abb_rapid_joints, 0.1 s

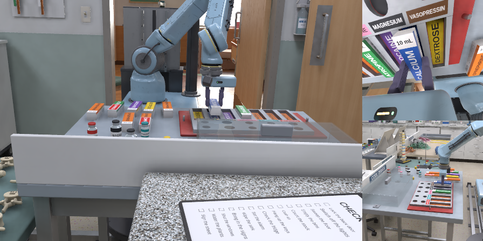R joints -77 40 -61 119 -117 -58 1, 423 231 916, 1 0 -100, 4 -100 0, 29. Torso joints 488. Base. Camera 1495 142 1189, -95 0 -30, -1 100 3
MoveAbsJ [-76.7,40.5,-61.3,118.9,-116.5,-58.1,0.5], vmax, fine, tool0;
g_MoveTo 29.4;
Set_torso [487.7];
Set_base [0.0,0.0,0.0];

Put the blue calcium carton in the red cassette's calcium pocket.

MoveAbsJ [-76.5,40.7,-61.0,119.0,-116.3,-57.9,0.2], vmax, fine, tool0;
g_MoveTo 28.1;
Set_base [0.0,-0.2,0.0];
